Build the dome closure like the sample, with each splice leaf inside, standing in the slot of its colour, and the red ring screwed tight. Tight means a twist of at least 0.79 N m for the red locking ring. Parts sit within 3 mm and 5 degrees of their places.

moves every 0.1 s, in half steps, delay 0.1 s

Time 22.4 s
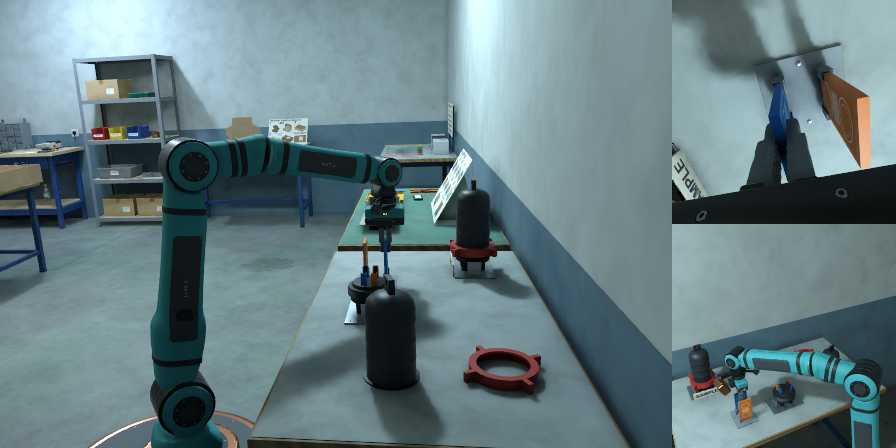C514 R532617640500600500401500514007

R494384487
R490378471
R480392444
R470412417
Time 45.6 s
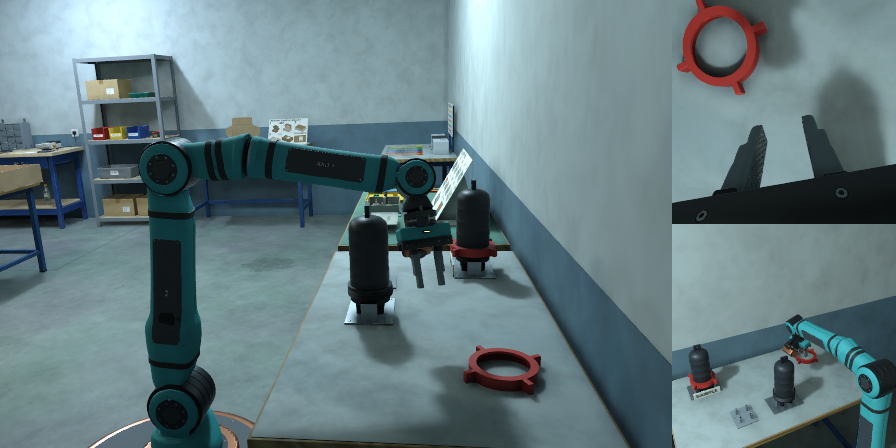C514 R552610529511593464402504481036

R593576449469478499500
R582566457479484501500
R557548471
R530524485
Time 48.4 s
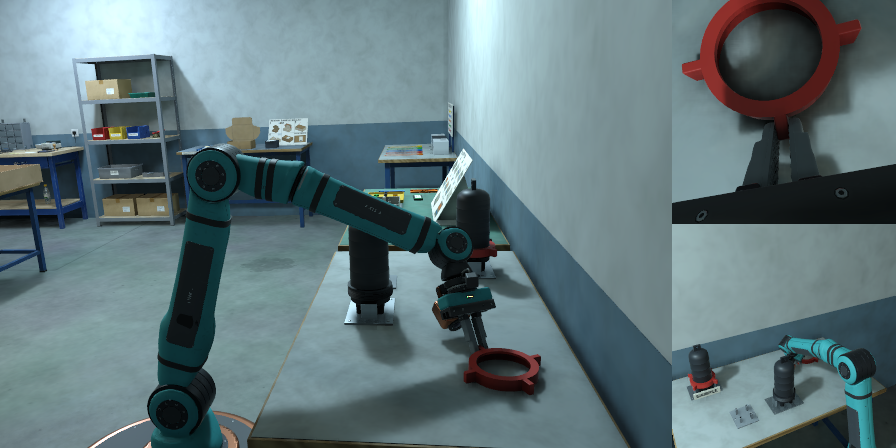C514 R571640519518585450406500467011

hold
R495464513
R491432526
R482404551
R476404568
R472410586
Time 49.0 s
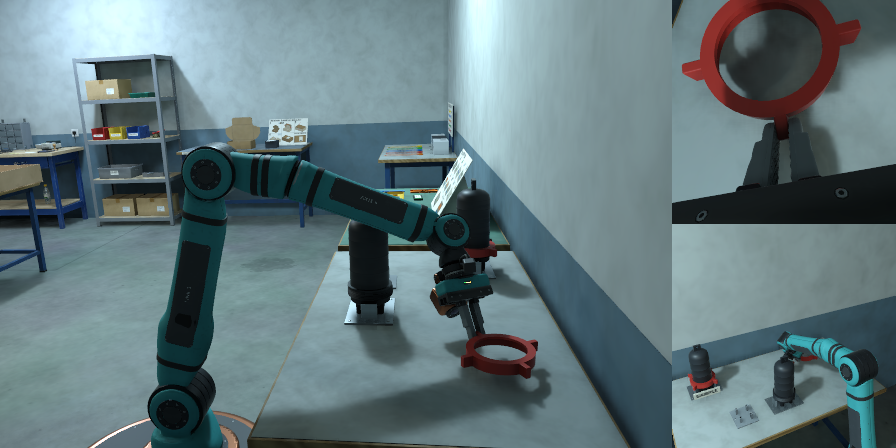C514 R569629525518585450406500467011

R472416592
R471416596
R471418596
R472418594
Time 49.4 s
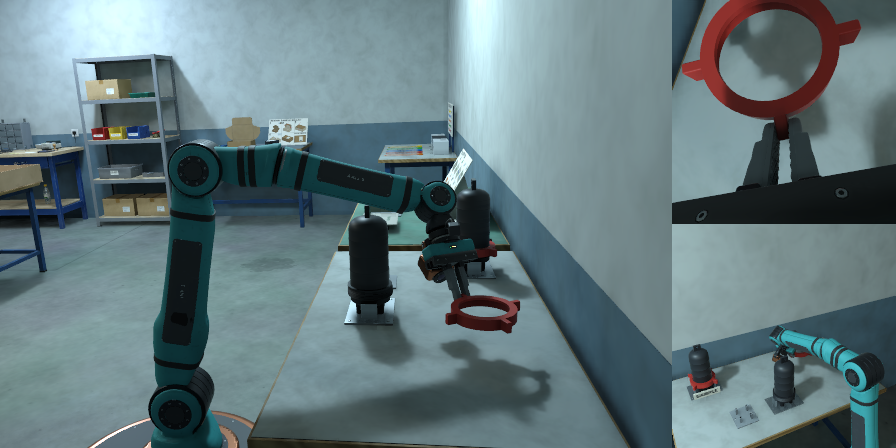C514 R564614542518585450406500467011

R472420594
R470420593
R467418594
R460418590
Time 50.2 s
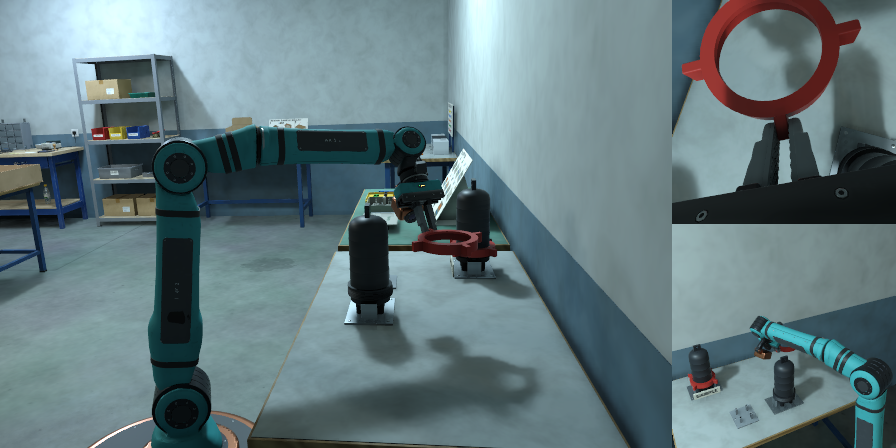C514 R551585574518584450406500467011

R425418563
R420418559
R418418558
R418418558
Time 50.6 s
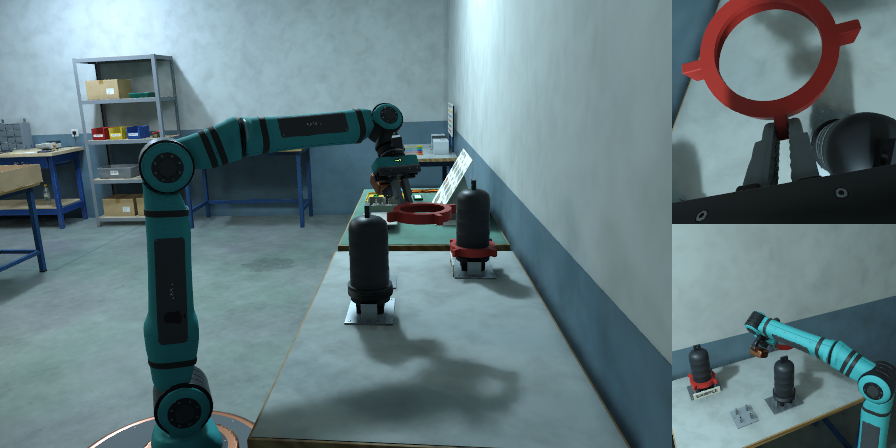C514 R537570586518584450406500467011

R418420558
R418420558
R418428558
R421464557
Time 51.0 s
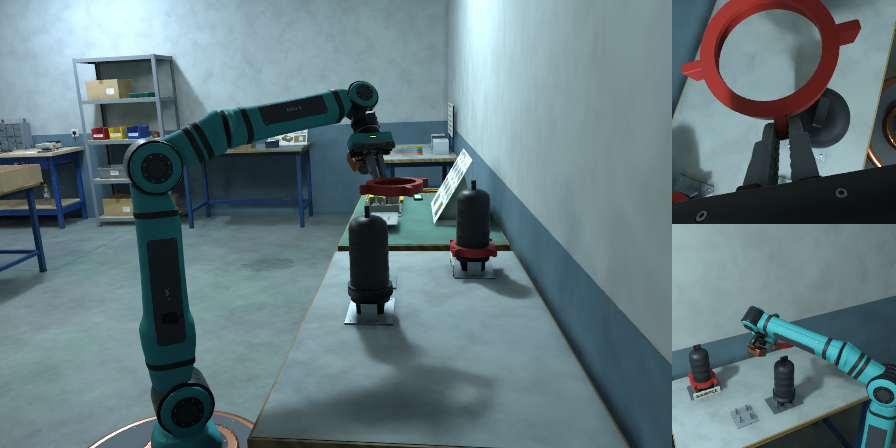C514 R523556597518585450406500467011

R425506552
R447546536
R471560517
R490548503
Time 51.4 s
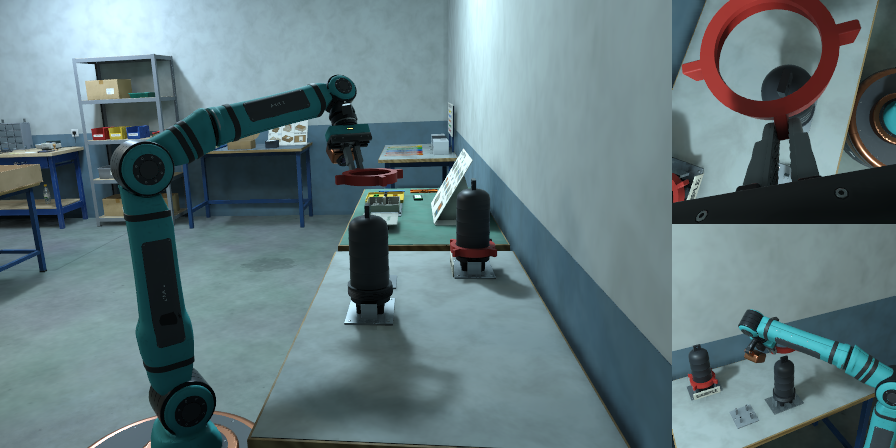C514 R511558605518584449406500467011

hold
hold
hold
hold
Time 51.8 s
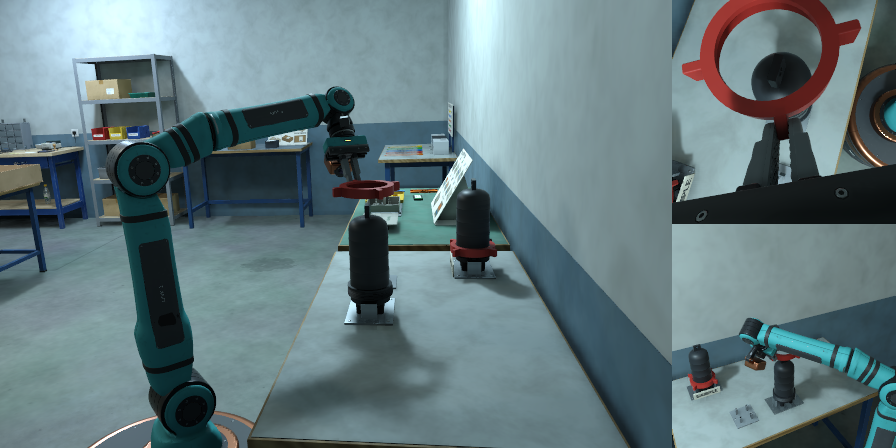C514 R511562605517585450406500467011

hold
hold
R499498497
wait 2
R497534497
R497570497
R497602497
R499610497
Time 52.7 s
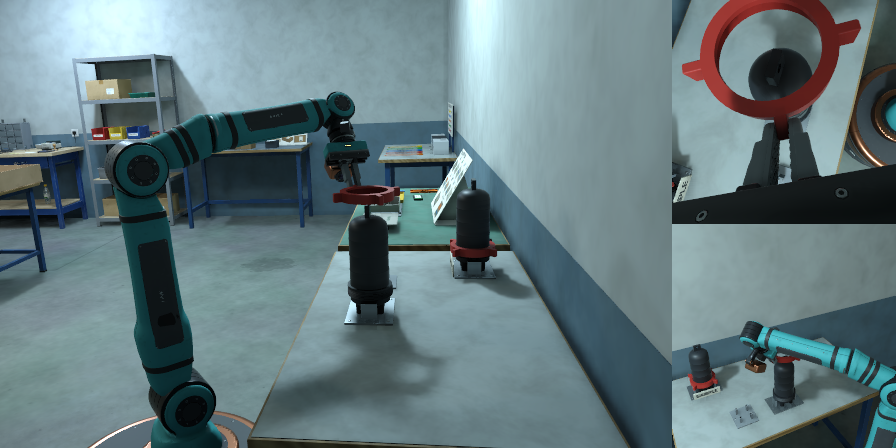C514 R511571605517584449406500467011

R499616497
R499616497
R496616499
R496616499
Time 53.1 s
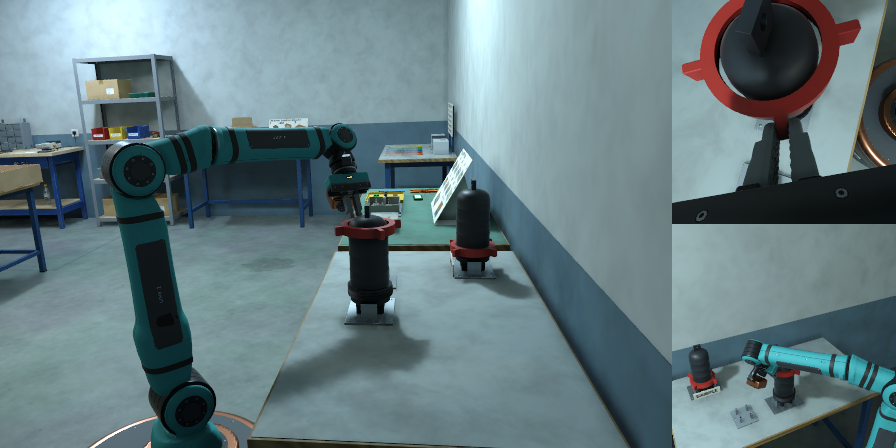C514 R511592605517584449406500467011

R496614499
R498610499
R498590499
R498568499
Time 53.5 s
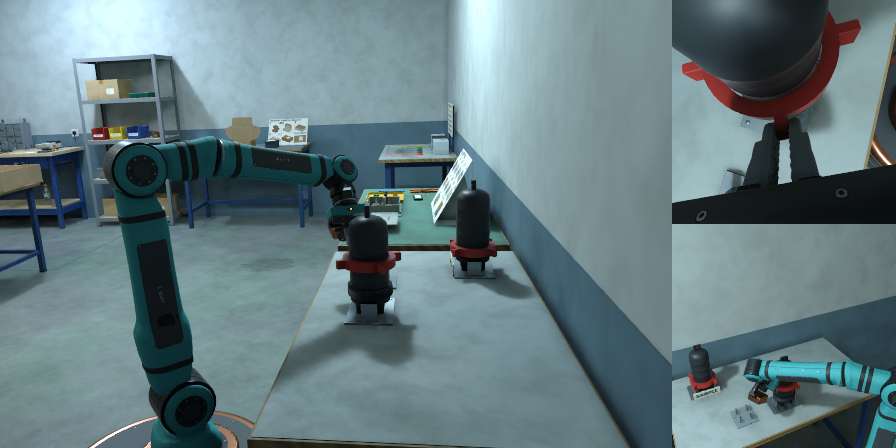C514 R511613605517584449406500467011

R498544499
R499528497
R499520497
R501514498499502497500
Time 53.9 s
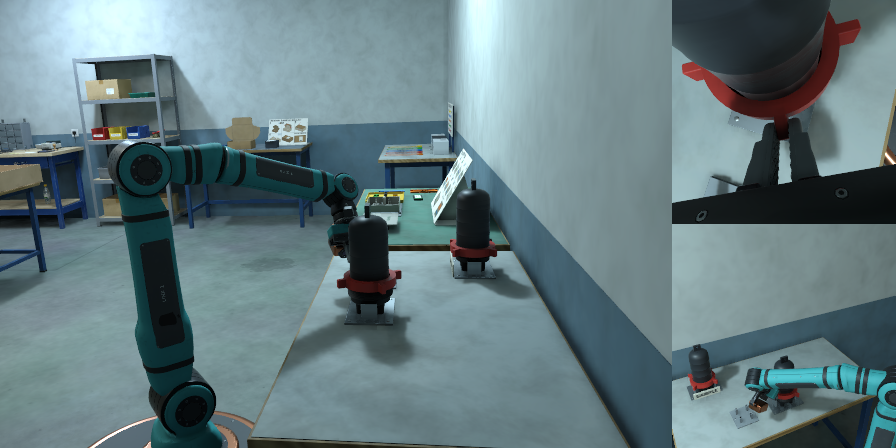C514 R511622605517585450406500467011

R508508503499512497500
R516502503500526500500
R532502504500548500500
R545502504500566500500
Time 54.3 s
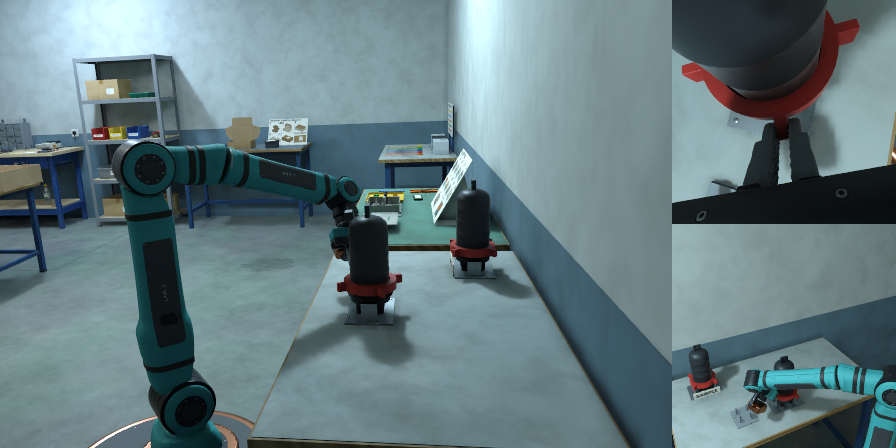C514 R513623606513584448403500477011

R553500498500578500500
R557500492500582500500
R555500483500584500500
R554500475500584500500
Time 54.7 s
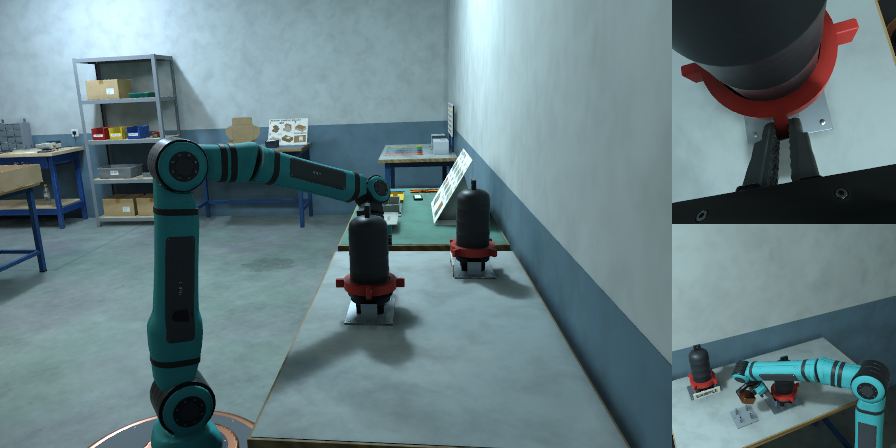C514 R522623606486584448403500526011

R548500469499582498500
R545500464499578498500
R534500465501566497500
R525500470502550499500
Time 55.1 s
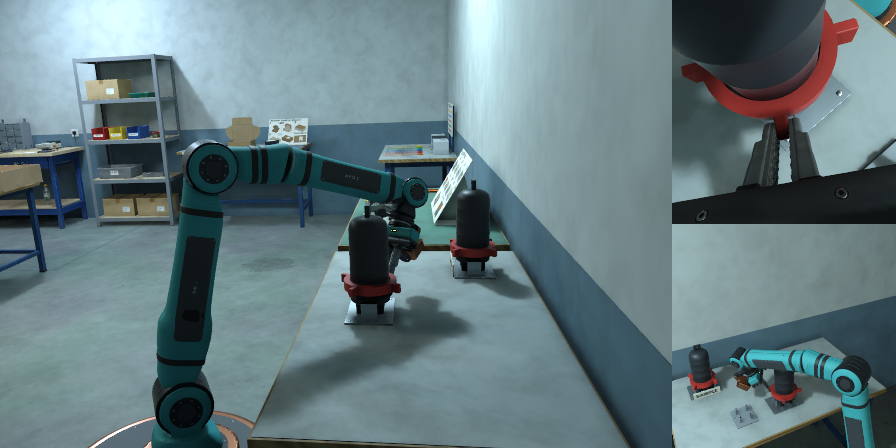C514 R531623601462584461429501570011

R512500481501528499500
hold
hold
hold
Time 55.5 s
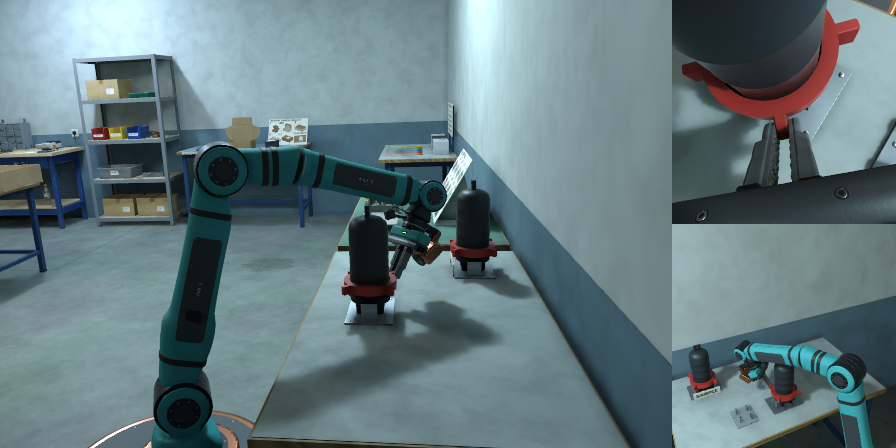C514 R533623598456584469442500582011

R498500496500498500513
hold
hold
hold
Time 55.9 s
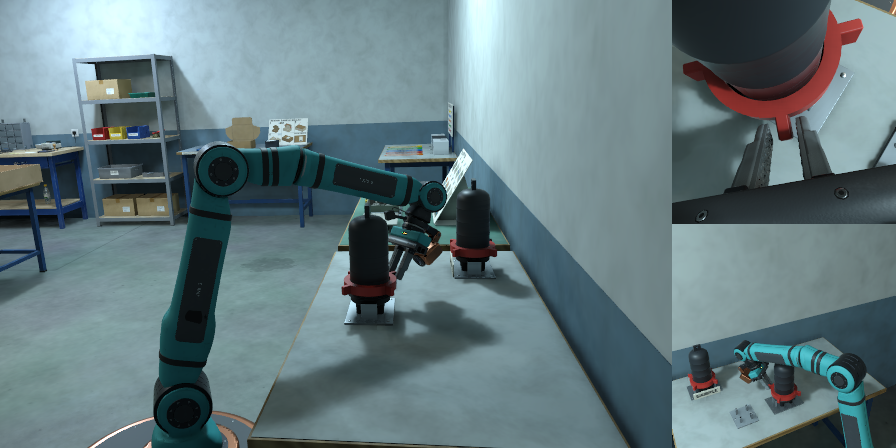C514 R533624597457584468442500581024

R501478498504504501500
R505446493512508504500
R513428475521518505500
R522438447529532508500
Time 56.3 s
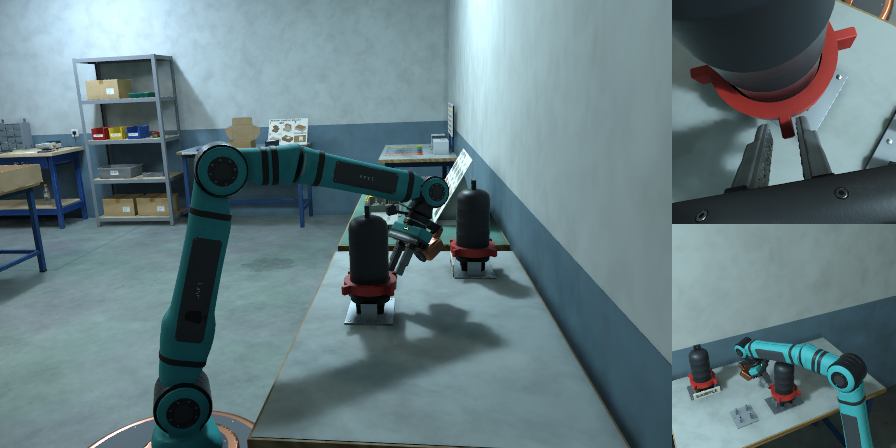C514 R534617596454585476446495584024

R522464426530548505476
R513490417526566503500
R496516420520576500500
R483546428514578496500
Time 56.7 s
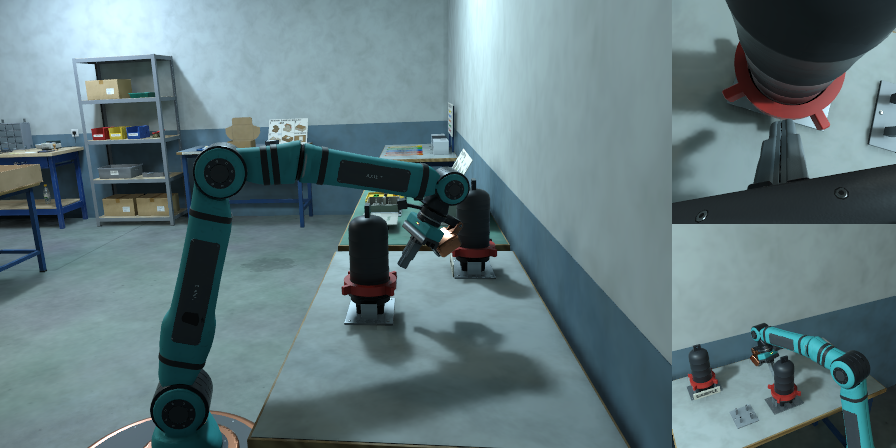C514 R537613583449586509480478595000

R473558435511578494500
R461550440511580493500
R450530446510582490500
R439512451508584489500
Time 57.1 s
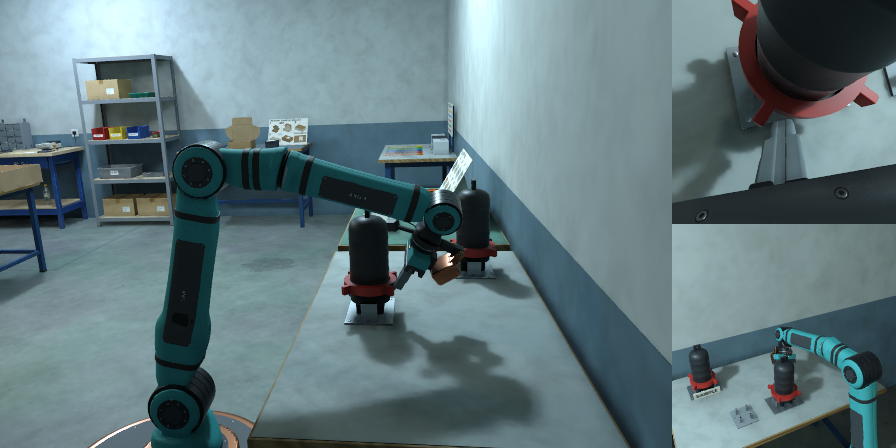C514 R531623572464586538527471592000

R430502462504586486500
R425500474502588486500
R422498487500588486500
R419498499499586486500
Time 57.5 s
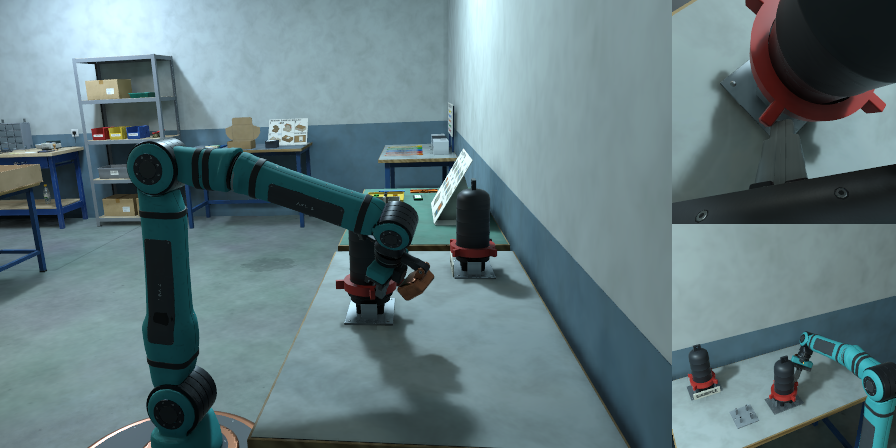C514 R519624566497586552569464563000

R421498515495582482500
R423498529489578480500
R428498541484566478500
R440498547477548476500
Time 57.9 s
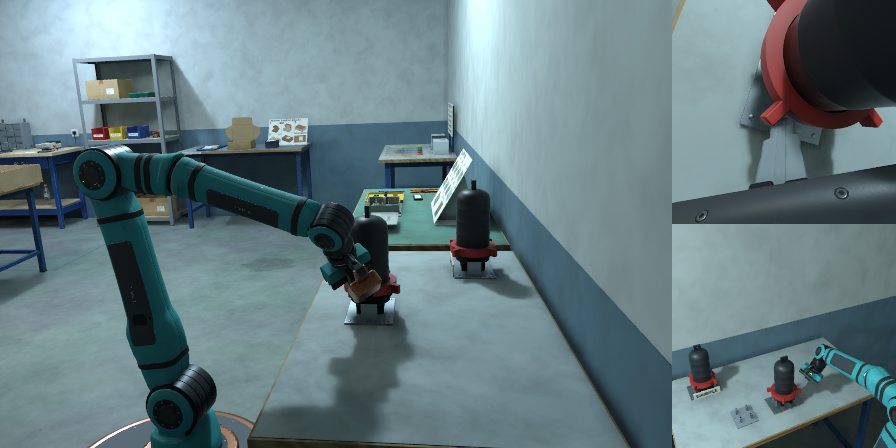C514 R505624570531586541587457525000

R454498551470532475500
R465498551467520476500
R475496550468514479500
R483496548468510479500
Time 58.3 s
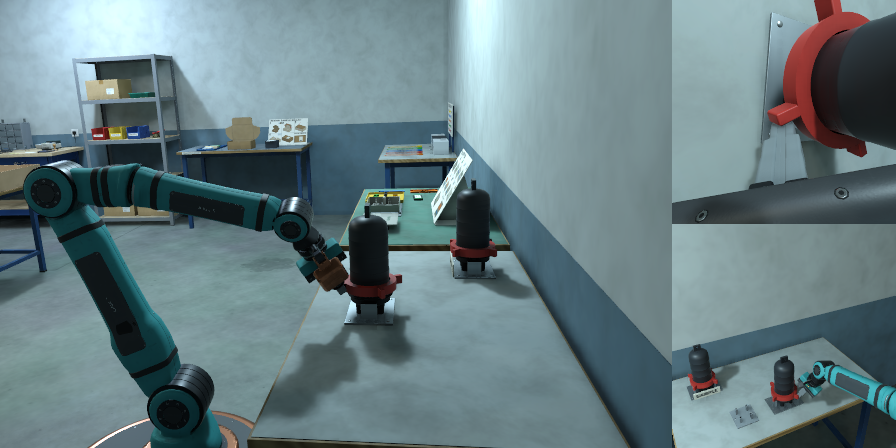C514 R498624579549586517584448519000

R490496545468508480500
R491496545467508482500
R496498545467508485500
R501498544466510488500
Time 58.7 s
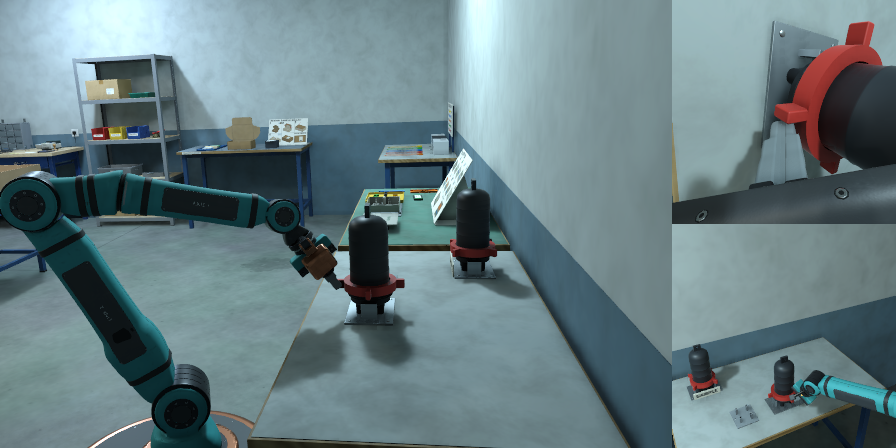C514 R497624586559581496579444525000

R509500545461510491500
R515500548454514499500
R522500551447516504500
R530500553446520515500
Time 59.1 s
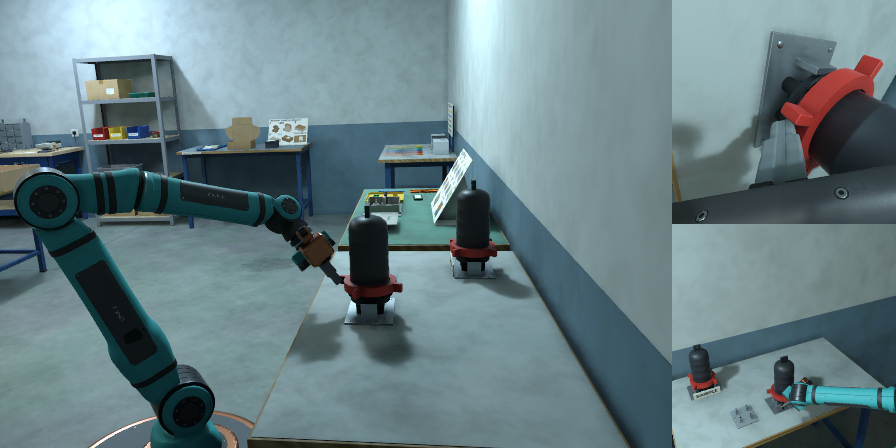C514 R499624594560574470580450533000

R537500550449522528500
R545500548452524540500
R553502539459526552500
R560502532465528562500
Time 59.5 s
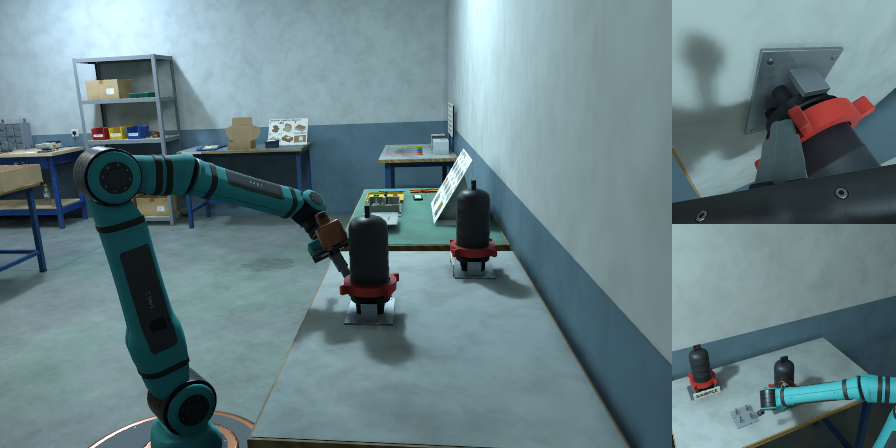C514 R507624603538571441592478532000

R569502522477530572500
R573500514487532578500
R578500501504532582500
R578500487519532579500
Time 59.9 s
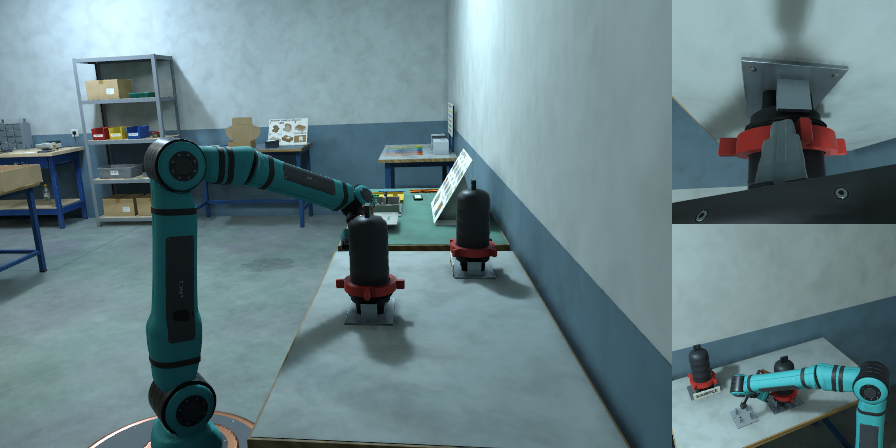C514 R519624606492571430596524514000

R573490470538528570500
R565478459552526556500
R553452451559522538500
R542430448560520522500
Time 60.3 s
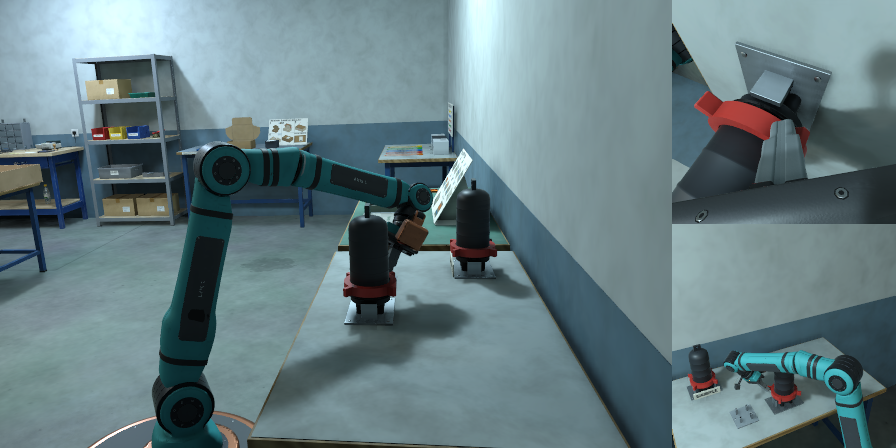C514 R532621600454577456583555511000

R532434440563518510500
R525458425569518501500
R515494415568518496500
R503516412566518492500
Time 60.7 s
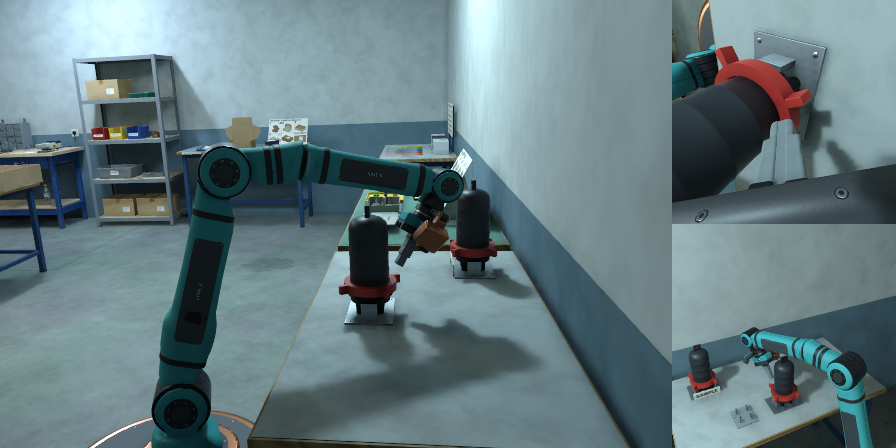C514 R537613588448586496583551524000

R489542422558516487500
R478560430550514482500
R460554438544514470500
R443534438543516460500
